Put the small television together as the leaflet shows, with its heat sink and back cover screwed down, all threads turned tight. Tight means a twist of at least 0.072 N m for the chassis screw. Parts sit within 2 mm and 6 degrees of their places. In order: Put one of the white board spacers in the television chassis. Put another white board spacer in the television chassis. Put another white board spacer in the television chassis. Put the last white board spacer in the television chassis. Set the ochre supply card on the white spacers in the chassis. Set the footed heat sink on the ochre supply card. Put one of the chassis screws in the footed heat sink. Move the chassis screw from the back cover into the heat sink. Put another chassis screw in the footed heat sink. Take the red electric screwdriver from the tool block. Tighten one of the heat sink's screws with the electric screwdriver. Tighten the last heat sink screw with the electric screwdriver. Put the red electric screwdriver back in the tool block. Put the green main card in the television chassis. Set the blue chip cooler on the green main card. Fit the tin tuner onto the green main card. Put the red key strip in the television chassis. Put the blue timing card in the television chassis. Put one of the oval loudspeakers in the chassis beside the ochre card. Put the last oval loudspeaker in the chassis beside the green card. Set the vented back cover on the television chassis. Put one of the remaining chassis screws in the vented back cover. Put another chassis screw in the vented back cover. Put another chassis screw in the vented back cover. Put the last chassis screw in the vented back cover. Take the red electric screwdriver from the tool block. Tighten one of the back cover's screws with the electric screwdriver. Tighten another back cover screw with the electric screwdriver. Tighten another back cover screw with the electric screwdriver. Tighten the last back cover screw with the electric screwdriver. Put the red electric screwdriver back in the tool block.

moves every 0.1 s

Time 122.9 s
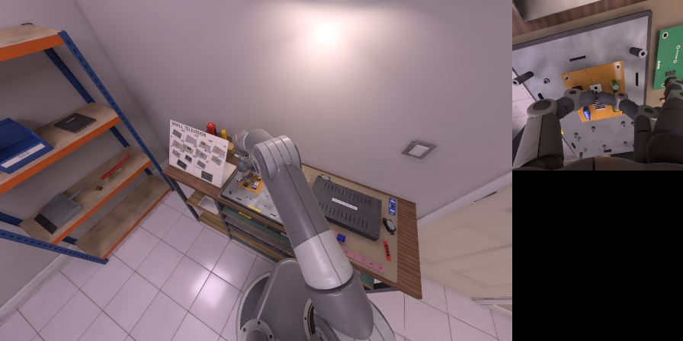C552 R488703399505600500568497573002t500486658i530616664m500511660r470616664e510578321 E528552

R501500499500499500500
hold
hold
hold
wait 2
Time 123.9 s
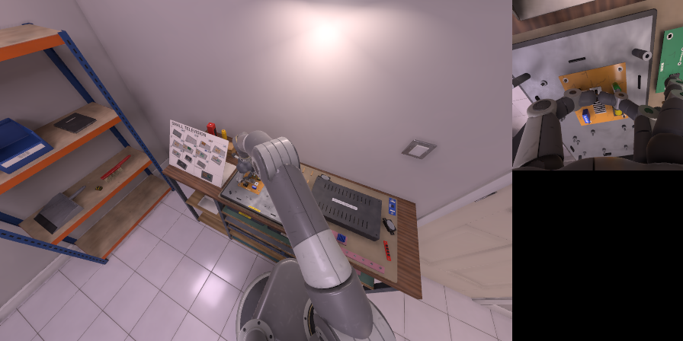C552 R488706399505600500567497574002t500486658i530616664m500511660r470616664e510580322 E528552

hold
R500500500
R500500500
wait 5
R500501500
R500502499
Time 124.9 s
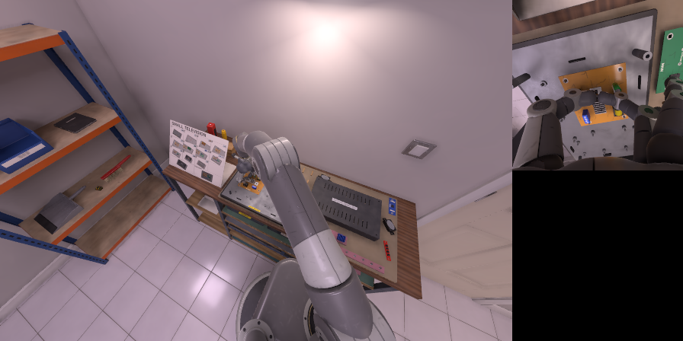C552 R487706399505600500567497574002t500486658i530616664m500511660r470616664e510580322 E528552

hold
hold
hold
Rt500501500m500499500
Rt500501500m500499500
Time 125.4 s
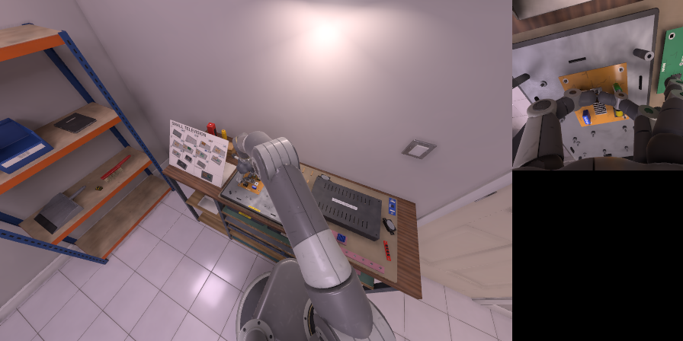C552 R487706398505600500567497574002t500486658i530616664m500511660r470616664e510580322 E528552

Rt500498500m500502500
Rt500497500m500503500
Rt500495500i500501500m500506500
Ri500504497r500504497
